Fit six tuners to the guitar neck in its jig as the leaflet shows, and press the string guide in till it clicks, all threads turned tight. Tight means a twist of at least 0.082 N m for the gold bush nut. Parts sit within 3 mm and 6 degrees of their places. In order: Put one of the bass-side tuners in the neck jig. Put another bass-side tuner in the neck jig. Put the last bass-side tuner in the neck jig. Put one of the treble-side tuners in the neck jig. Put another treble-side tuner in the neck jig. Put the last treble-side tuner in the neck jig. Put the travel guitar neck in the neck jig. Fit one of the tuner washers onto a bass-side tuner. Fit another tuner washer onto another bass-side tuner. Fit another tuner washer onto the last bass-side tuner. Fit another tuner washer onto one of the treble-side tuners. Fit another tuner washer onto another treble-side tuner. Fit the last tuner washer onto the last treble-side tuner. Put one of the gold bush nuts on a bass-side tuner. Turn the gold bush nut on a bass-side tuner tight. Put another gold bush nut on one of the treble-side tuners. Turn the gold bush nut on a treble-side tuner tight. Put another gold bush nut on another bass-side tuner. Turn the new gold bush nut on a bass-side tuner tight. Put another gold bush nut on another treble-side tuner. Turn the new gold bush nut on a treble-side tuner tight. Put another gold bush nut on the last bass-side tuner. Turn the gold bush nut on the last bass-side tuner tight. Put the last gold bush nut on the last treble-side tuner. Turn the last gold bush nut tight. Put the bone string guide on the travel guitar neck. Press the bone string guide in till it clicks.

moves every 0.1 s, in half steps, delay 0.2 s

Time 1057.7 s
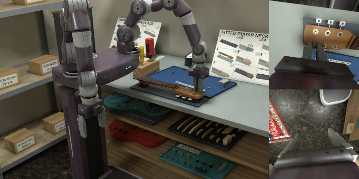C523 R450677551500600500563500578094e443553572 L575682656499600500415500553018e542565670

L498498501499386498500
L499498503499418498500
L498498501500466500500
L498498501
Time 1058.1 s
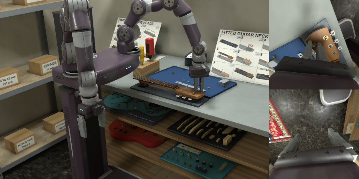C523 R450677551500600500563500578094e443553572 L575682656500600500404500473018e542565670

hold
L498500501500502500489
hold
hold
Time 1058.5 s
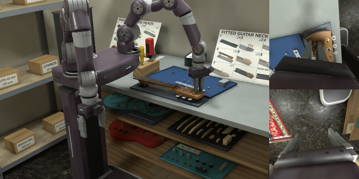C523 R450677551500600500563500578094e443553572 L575682656500600500406500465016e542565670

hold
hold
L499500503500532500500
L499500503500578500500
L498500501500604500500
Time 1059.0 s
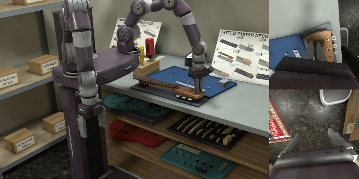C523 R450677551500600500563500578094e443553572 L575682656500600500403500475011e542565670

L498500501500610500500
L499500503500610500500
L499500503500610500500
L499500503502610499500
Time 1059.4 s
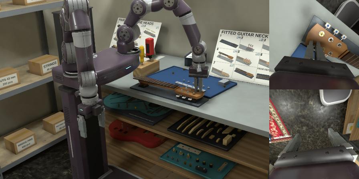C523 R450677551500600500563500578094e443553572 L575682656500600499415500552011e542565670

L499500503502612499500
L499500503502612499500
L499500503500610500500
L498500501500610500500
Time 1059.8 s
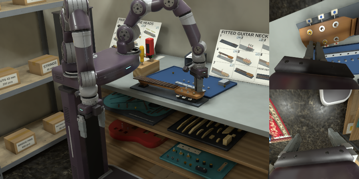C523 R450677551500600500563500578094e443553572 L575682656500600500481500598011e542565670

L498500501502610499500
L499500503502612499500
L499500503500612500500
L498500501500610500500
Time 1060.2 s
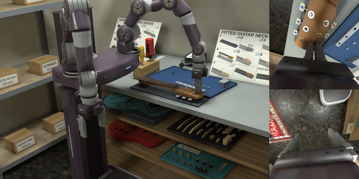C523 R450677551500600500563500578094e443553572 L575682656500600500560500580011e542565670

L498500501502610499500
L498500501502610499500
L498500501500612500500
L498500501499612498500
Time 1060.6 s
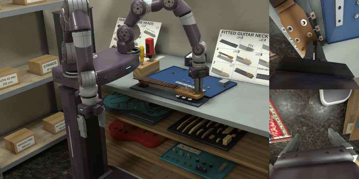C523 R450677551500600500563500578094e443553572 L575682656500600500600500509011e542565670

L498500501499612498500
L499498503502612499500
L499498503502612499500
L498498501500612500500
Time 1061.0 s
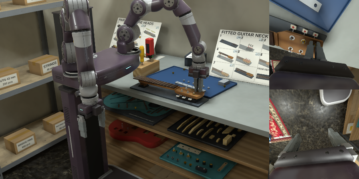C523 R450677551500600500563500578094e443553572 L575682656500600500574500432012e542565670

L498498501500610500500
L498498501499578498500
L498498501499532498500
hold
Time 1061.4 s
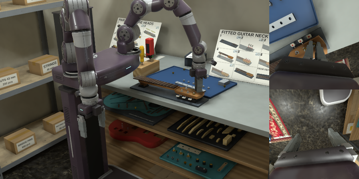C523 R450677551500600500563500578094e443553572 L575682656500600500508500400013e542565670

L499498503500500500500
hold
L499498503500500500510
L499498503500500500508
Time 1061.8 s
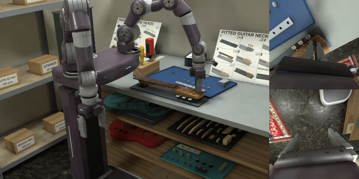C523 R450677551500600500563500578094e443553572 L575682656500600500505500400012e542565670

hold
L500486500
L500468500
L498462501
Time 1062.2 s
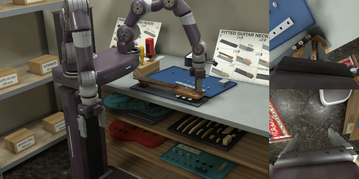C523 R450677551500600500563500578094e443553572 L575681656500600500505500400020e542564670

L497468502
L498480501
hold
hold
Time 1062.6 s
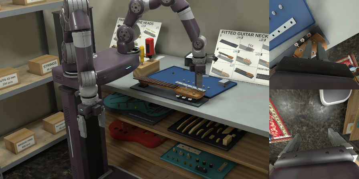C523 R450677551500600500563500578094e443553572 L575675656500600500505500400020e539560671

L493500527500480500500
L485498558500458500500
L478498585500438500500
L474498604500424500500
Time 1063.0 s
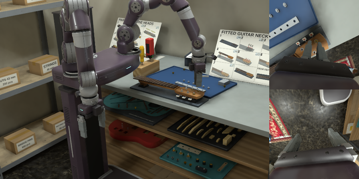C523 R450677551500600500563500578094e443553572 L574675662500600500520500402020e538559675

L473500614500418500500
L471500615501416502500
L469500616501414502500
L470498618503414501500
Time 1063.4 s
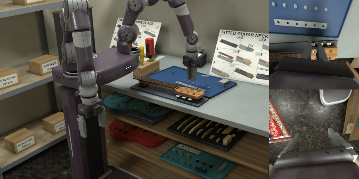C523 R450677551500600500563500578094e443553572 L568675685500600499572499430020e537555688

L470498618503414501500
L470500618503414501500
L470500618503414501500
L470498618503416501500
